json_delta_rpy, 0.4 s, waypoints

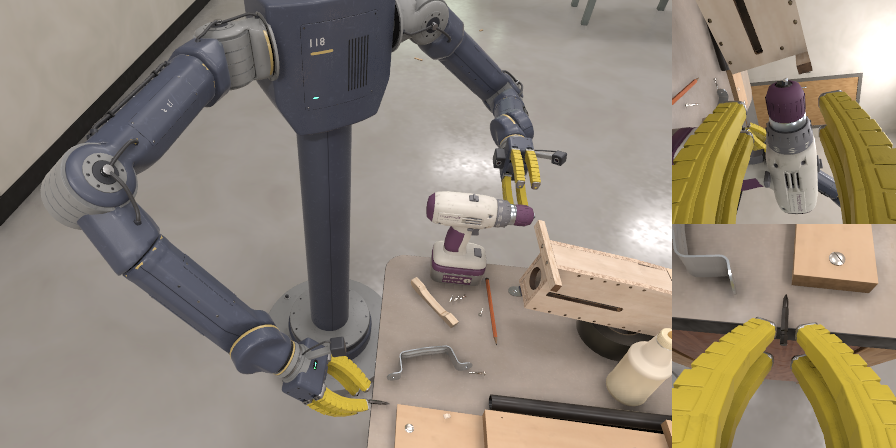R 651 -241 11, 44 63 -64, 82 -58 -1, 15. L 499 219 197, 81 -58 -4, 3 -3 100, 57. Camera 989 -453 852, -64 31 -70, 45 89 -1

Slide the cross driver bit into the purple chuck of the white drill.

{"right": {"position": {"x": -0.7, "y": 0.4, "z": -13.0}, "rotation": {"roll": -0.2, "pitch": -0.4, "yaw": 0.5}, "grip": 0.13}, "left": {"position": {"x": -0.1, "y": 0.0, "z": 0.1}, "rotation": {"roll": 0.0, "pitch": 0.1, "yaw": -0.1}}}
